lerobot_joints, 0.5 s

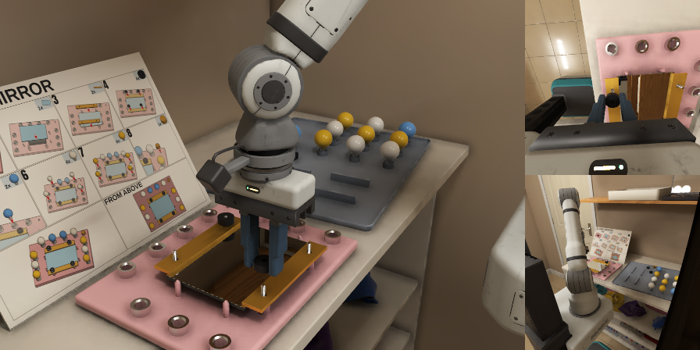R joints -48 30 112 0 38 -45, 391 366 97, 0 0 -100, 100 5 0, 25. Torso joints 510. Base. Camera 59 841 475, 52 -74 -41, -82 -58 0
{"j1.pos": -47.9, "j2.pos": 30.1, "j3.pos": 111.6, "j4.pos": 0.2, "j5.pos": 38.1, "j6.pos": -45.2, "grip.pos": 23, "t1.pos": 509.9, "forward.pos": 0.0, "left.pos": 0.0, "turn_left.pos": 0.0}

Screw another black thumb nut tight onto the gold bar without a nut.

{"j1.pos": -47.9, "j2.pos": 31.8, "j3.pos": 111.9, "j4.pos": 0.2, "j5.pos": 36.0, "j6.pos": -45.2, "grip.pos": 0, "t1.pos": 509.9, "forward.pos": 0.0, "left.pos": 0.1, "turn_left.pos": 0.0}
